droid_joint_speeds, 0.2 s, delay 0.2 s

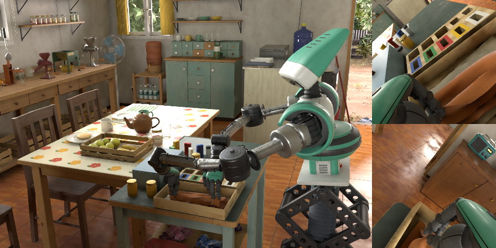R joints 83 -6 -92 79 81 -51 -9, 360 266 868, 1 -1 -100, -5 100 -1, 0, tips 14 44 124, 25 52 126, 5 57 124, -10 43 56, -22 42 51. L joints 74 50 -72 66 113 -76 -80, 552 264 848, -1 -1 -100, -3 100 -1, 0, tips 14 -40 122, 24 -44 123, 5 -52 124, -10 -43 56, -22 -42 51. Torso joints 240. Base. Camera -79 1595 1594, 38 -88 -29, -92 -39 -2

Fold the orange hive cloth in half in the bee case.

[-0.08, 0.05, -0.06, 0.02, -0.06, 0.07, -0.02, 1.00, 0.000, 0.000, 0.000, 0.000, 0.000, 0.000, 0.000, 0.000, 0.000, 0.000, 0.000, 0.000, 0.000, 0.000, 0.000, -0.03, -0.02, 0.00, -0.02, -0.01, 0.02, -0.03, 1.00, 0.000, 0.000, 0.000, 0.000, 0.000, 0.000, 0.000, 0.000, 0.000, 0.000, 0.000, 0.000, 0.000, 0.000, 0.000, 0.000, 0.000, 0.000, 0.00]
